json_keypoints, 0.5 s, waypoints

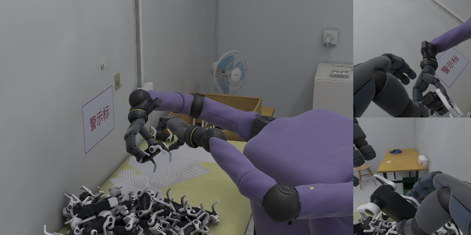R 520 -327 1055, -19 61 -77, 94 33 3, 39, tips 16 10 106, 26 65 107, 7 65 107. L 483 -251 1123, 27 -69 -67, -15 65 -74, 51, tips 17 -7 106, 26 -74 107, 7 -74 107. Camera 1238 1221 1778, -44 -83 -34, -88 48 -1
{"right": {"points": [543.0, -400.3, 1147.0, 492.3, -336.9, 1053.8, 548.2, -317.4, 1055.5], "thumb": [16.4, 9.9, 105.5], "index": [26.3, 64.7, 106.5], "middle": [7.2, 64.8, 106.5]}, "left": {"points": [449.7, -167.7, 1203.3, 477.0, -227.4, 1096.7, 488.0, -274.1, 1149.5], "thumb": [16.8, -6.9, 105.8], "index": [26.3, -73.8, 106.5], "middle": [7.2, -73.8, 106.5]}}

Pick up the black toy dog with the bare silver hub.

{"right": {"points": [543.1, -400.5, 1147.0, 499.4, -334.6, 1054.0, 541.3, -320.0, 1055.3], "thumb": [16.5, 28.9, 102.6], "index": [26.3, 51.2, 102.6], "middle": [7.2, 56.6, 104.6]}, "left": {"points": [462.9, -206.6, 1163.2, 491.8, -267.3, 1057.5, 503.3, -313.0, 1111.0], "thumb": [16.9, -6.6, 105.8], "index": [26.3, -74.3, 106.8], "middle": [7.2, -74.3, 106.8]}}
